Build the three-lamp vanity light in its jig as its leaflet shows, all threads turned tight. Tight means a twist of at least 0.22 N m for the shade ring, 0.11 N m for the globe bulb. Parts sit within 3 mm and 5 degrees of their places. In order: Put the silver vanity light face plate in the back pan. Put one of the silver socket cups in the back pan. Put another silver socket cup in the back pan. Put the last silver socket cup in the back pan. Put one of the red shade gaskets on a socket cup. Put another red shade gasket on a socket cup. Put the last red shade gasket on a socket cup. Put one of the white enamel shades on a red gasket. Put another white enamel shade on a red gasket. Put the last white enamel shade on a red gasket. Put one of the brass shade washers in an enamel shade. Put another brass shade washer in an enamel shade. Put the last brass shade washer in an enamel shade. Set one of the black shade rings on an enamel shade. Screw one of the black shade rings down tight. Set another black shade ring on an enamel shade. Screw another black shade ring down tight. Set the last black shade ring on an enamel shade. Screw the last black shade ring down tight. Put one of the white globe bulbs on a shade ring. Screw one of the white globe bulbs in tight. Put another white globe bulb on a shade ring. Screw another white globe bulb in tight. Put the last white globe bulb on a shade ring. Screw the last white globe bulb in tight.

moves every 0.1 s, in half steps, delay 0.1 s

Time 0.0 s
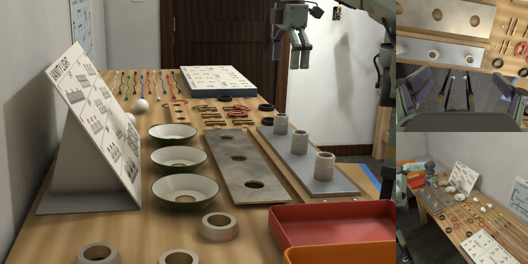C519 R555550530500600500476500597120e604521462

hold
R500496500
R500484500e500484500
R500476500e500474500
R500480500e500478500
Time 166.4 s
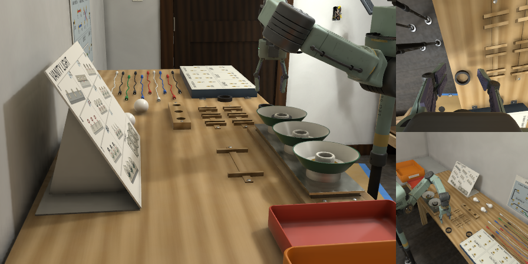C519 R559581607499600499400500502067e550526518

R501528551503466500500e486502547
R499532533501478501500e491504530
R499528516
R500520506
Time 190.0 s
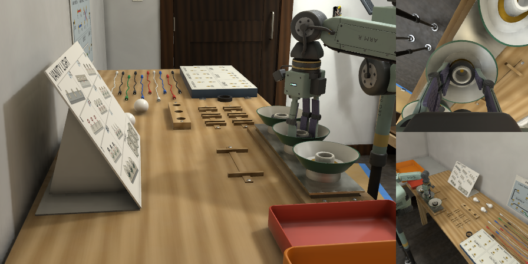C519 R560585501500600500417500445052e640539463

R500500500500620500500e496508499
R500500500500622500500e501496501
R500500500500622500500e500500500
R500500500500622500500e499496501
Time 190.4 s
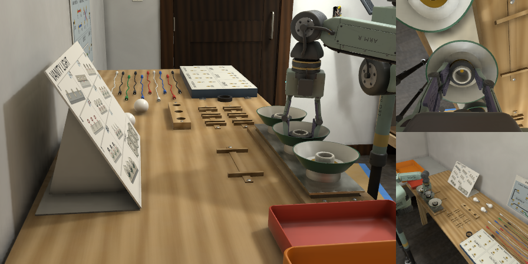C519 R560585502500600500405500531052e640539463

R500500500500622500500e501496501
R500500500500618500500e500500500
R500500500500606500500
R500500500500586500500e490526493
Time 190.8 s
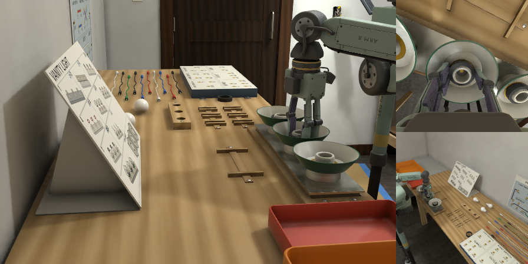C519 R560585502500600500462500592052e640539463

R500500500500552500500
hold
hold
hold
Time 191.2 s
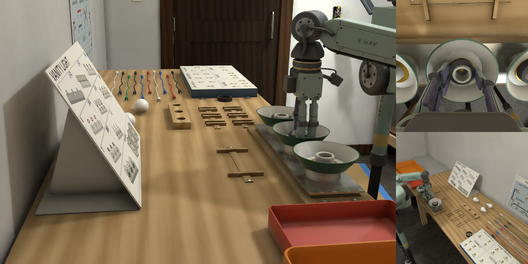C519 R560585502501600500491500600052e639543462

R500500500500500500500
hold
hold
hold
R500500500500500500512
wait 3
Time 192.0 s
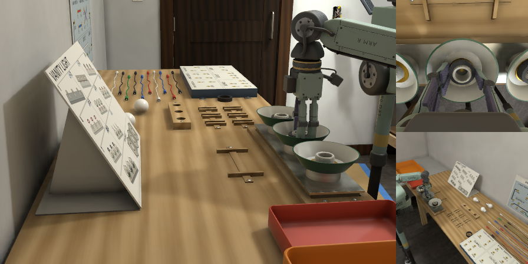C519 R560585502500600500492500600057e639543462

hold
hold
hold
hold
R496470510499500501503e494470506
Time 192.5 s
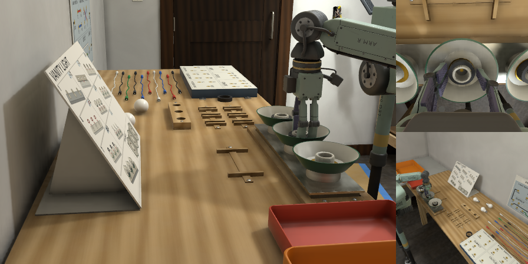C519 R560585502500600500491500600064e639543462

R491442524499496501500e486442512
R483438564500482500500e462424516
R477452600500466500500e438420521
R473468618500458500500e419428525
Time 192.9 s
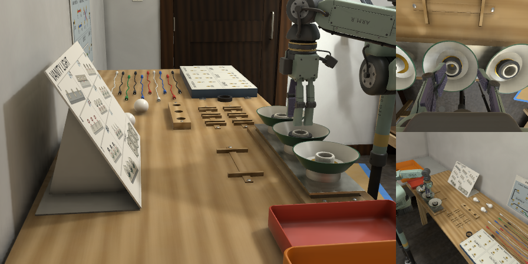C519 R558575511500600500482500598067e635532464

R473478624500458500500e399454522
R472490625503458500500e373494517
R471496629503456500500e359506523
R471504627501456501500e364502539
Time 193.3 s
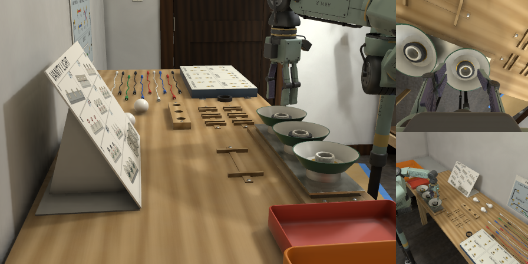C519 R552571538500600500453501588067e613522469

R472508628501458501500e364500556
R471512629501458501500e364506567
R471514627501456501500e369514577
R471516627501456501500e373524587
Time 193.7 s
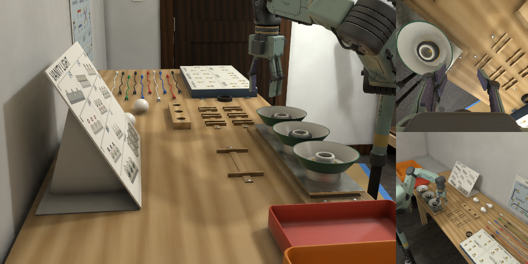C519 R546572565500600499428501569067e584522480

R471518629501458501500e391512597
R471520627501458501500e404514604
R472520625501458501500e419510608
R471520629503458500500e428510614
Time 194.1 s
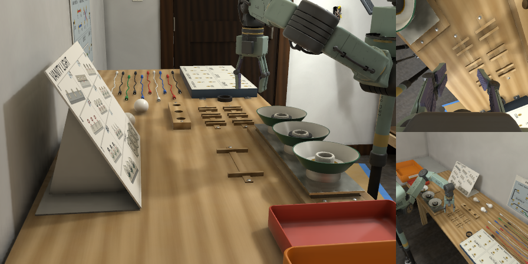C519 R540576592500600499410501543067e561524501

R469520628501458501500e435520618
R469522625501458501500e449518617
R472522625501458501500e465508618
R472520622503458503500
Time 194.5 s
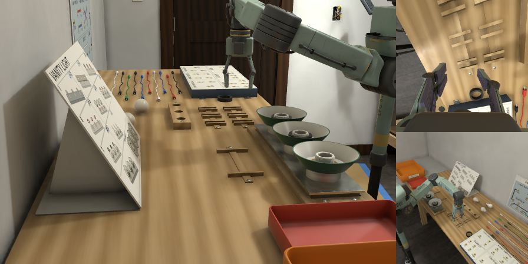C519 R534580619501600499401501513067e547527527

R472520614502462504500
R474518600500466503500
R478518584501472501500
R483524564501478501500
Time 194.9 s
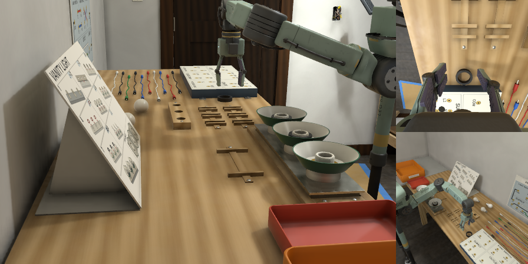C519 R529584642500600499401500486067e543528551

R487530546501484501500
R491530524501490501500
R495524509
R499514501501500501500
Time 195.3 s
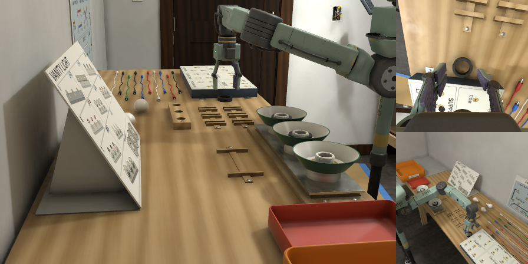C519 R527589650500600499403500476067e543531562

R499508501
hold
hold
hold
R499516501
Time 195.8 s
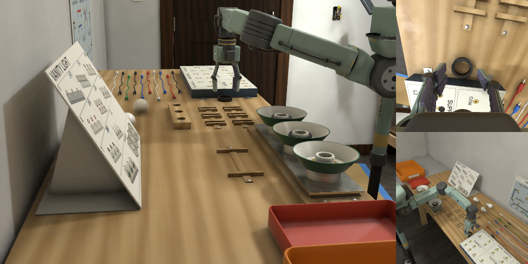C519 R527591651500600500403500476067e543532562

R497532503
R499536501
R500530500
R500520500
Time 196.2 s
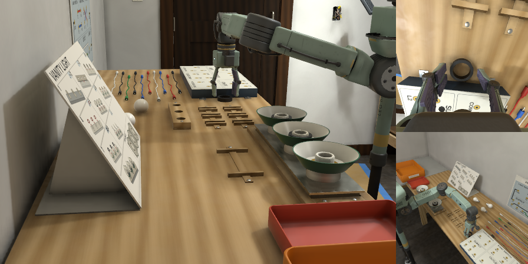C519 R527596651500600499403500476067e542534562

R500512500
hold
R500502500
R500500500500498500482
